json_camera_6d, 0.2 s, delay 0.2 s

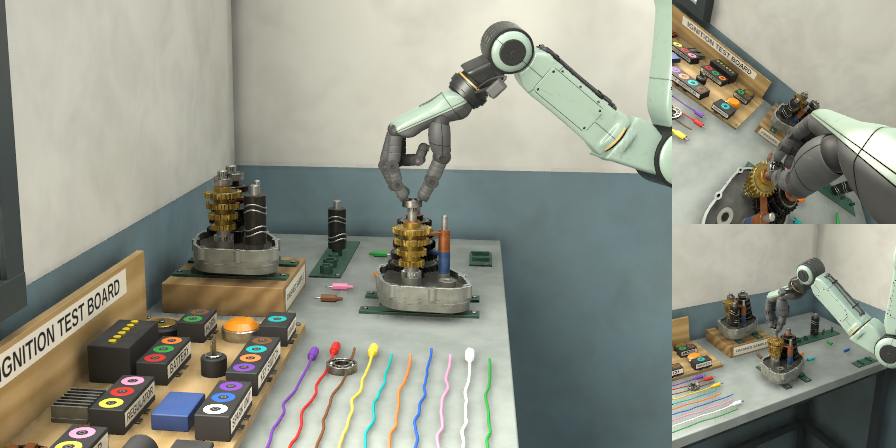R 123 -55 1507, -6 97 22, -99 -9 13, 13, tips 20 40 149, 31 72 150, 8 72 149, -13 48 79. Base. Camera 457, 0 -98 -21
{"arm": {"position": [0.123, -0.055, 1.507], "rotation": [-0.148, 0.206, -0.967, -0.987, -0.095, 0.131], "gripper": 0.013, "thumb": [0.020, 0.040, 0.149], "index": [0.031, 0.072, 0.150], "middle": [0.008, 0.072, 0.149], "ring": [-0.013, 0.048, 0.079]}, "base": [0.000, 0.000, 0.000]}

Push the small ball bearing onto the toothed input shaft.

{"arm": {"position": [0.126, -0.040, 1.511], "rotation": [-0.148, 0.206, -0.967, -0.987, -0.094, 0.131], "gripper": 0.013, "thumb": [0.020, 0.040, 0.149], "index": [0.031, 0.072, 0.150], "middle": [0.008, 0.072, 0.150], "ring": [-0.013, 0.048, 0.080]}, "base": [0.000, 0.000, 0.000]}
